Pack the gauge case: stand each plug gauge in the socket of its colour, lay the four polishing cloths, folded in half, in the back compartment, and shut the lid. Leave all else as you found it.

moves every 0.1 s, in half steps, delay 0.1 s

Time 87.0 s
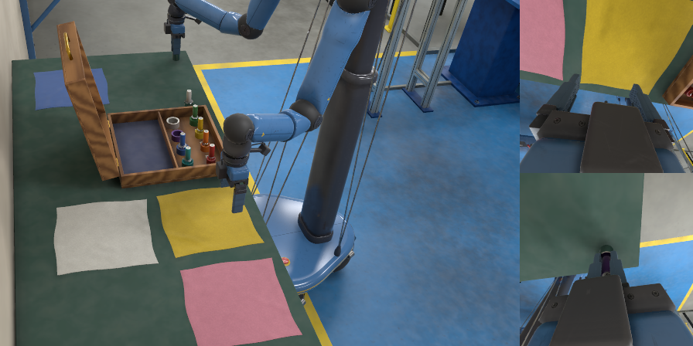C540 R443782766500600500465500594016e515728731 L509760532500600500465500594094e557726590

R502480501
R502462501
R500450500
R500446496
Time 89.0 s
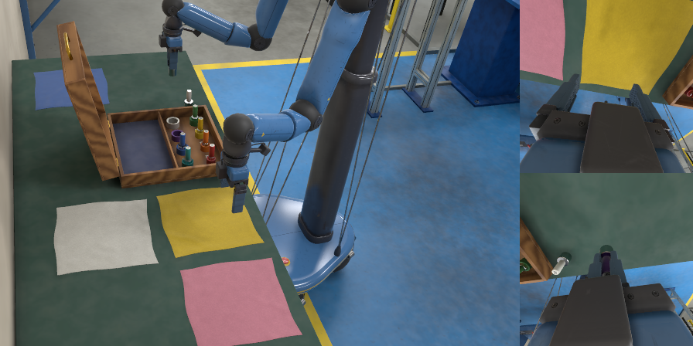C540 R447765705500600500465500594016e522730716 L509760532500600500465500594094e557726590

R508498407
R505498408
R507498409
R509498410
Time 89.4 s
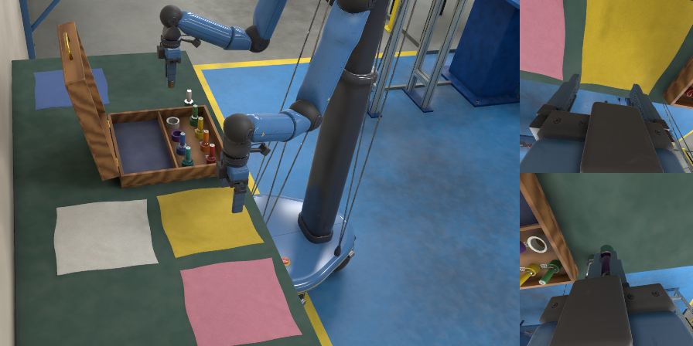C540 R448765685500600500465500594016e520730711 L509760532500600500465500594094e557726590

R514498413
R517498415
R521500420
R523498421
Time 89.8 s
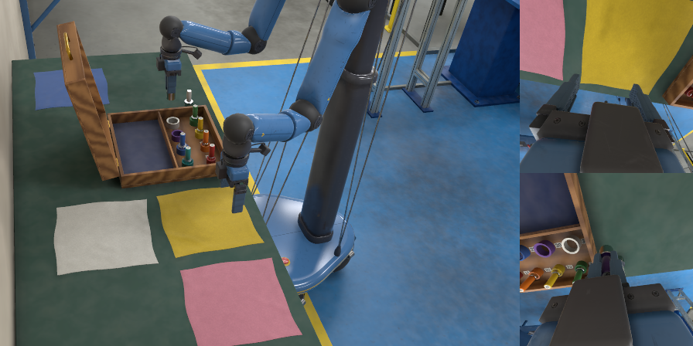C540 R451765665500600500465500594016e518728705 L509760532500600500465500594094e557726590

R524498424
R523498425
R521498429
R520500433
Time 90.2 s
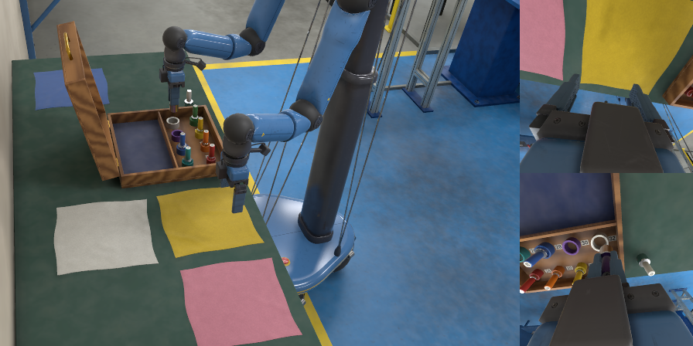C540 R456766648500600500465500594016e516727698 L509760532500600500465500594094e557726590

R518500437
R518498441
R517502447
R516510454
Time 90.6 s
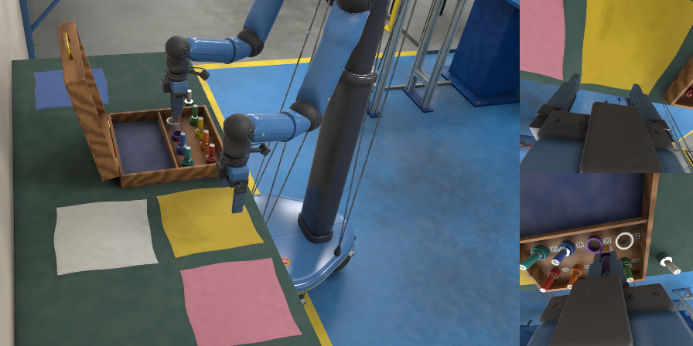C540 R460766634500600500465500594016e514724691 L509760532500600500465500594094e557726590

R510524471
R504532489
R501520498
R500504500
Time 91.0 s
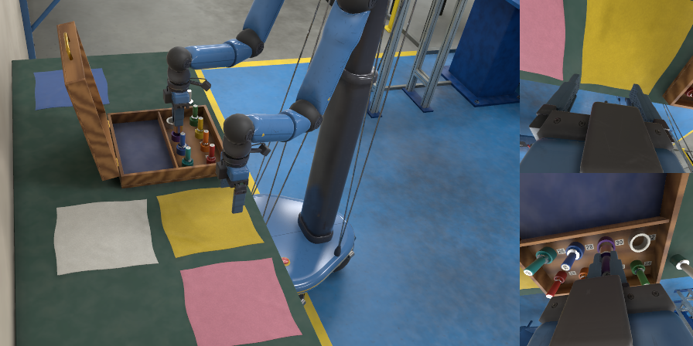C540 R461772629500600500465500594016e514723688 L509760532500600500465500594094e557726590

hold
hold
R500504500
R500510500
R500514500
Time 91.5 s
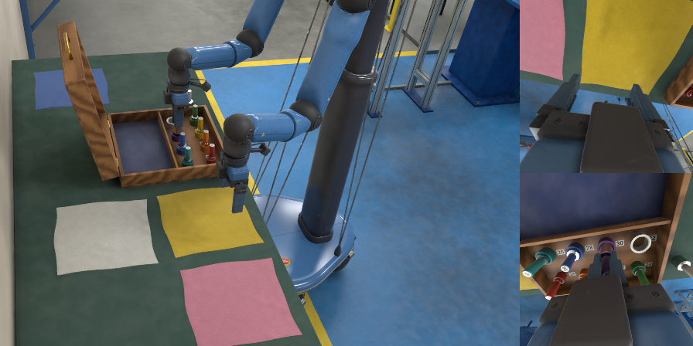C540 R461772629500600500465500594016e514723688 L509760532500600500465500594094e557726590

R500516500
R502516501
R502516501
R502514501
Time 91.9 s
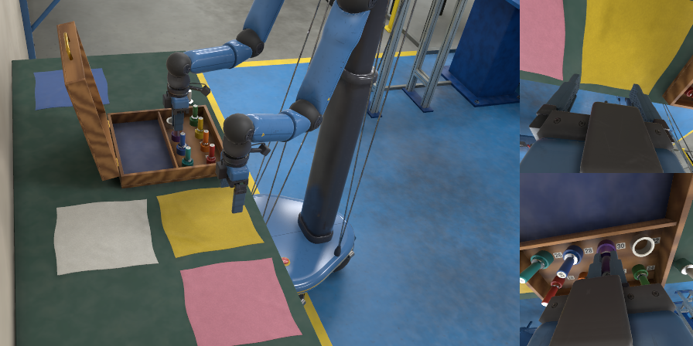C540 R461776629500600500465500594016e515723688 L509760532500600500465500594094e557726590

R500510500
R500506500
hold
hold
